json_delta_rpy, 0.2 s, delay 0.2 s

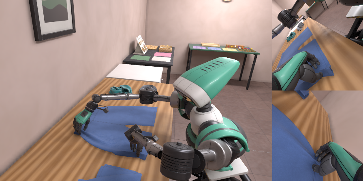R 757 -200 817, 21 -12 -97, 55 84 2, 20, tips 15 25 125, 21 65 126, 4 55 125, -12 55 122, -28 55 109. L 412 -7 817, 0 -1 -100, 24 97 0, 22, tips 14 -30 125, 21 -71 126, 4 -64 126, -12 -55 122, -28 -55 109. Base. Camera 475 855 1540, -4 -92 -39, -100 3 3

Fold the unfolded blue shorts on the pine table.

{"right": {"grip": 0.00, "thumb": {"thumb_x": -0.1, "thumb_y": 4.9, "thumb_z": -0.1}, "index": {"index_x": -0.1, "index_y": -3.9, "index_z": -0.2}, "middle": {"middle_x": 0.0, "middle_y": -3.1, "middle_z": -0.5}, "ring": {"ring_x": 0.0, "ring_y": -1.4, "ring_z": 0.1}, "little": {"little_x": -0.1, "little_y": -1.1, "little_z": 0.0}}, "left": {"position": {"x": -0.4, "y": -0.2, "z": -0.1}, "grip": 0.00, "thumb": {"thumb_x": 1.6, "thumb_y": -14.0, "thumb_z": -5.2}, "index": {"index_x": 0.0, "index_y": 7.3, "index_z": -2.1}, "middle": {"middle_x": 1.0, "middle_y": 0.3, "middle_z": -0.8}, "ring": {"ring_x": 0.0, "ring_y": -8.6, "ring_z": 0.1}, "little": {"little_x": -0.1, "little_y": -8.8, "little_z": 0.1}}}
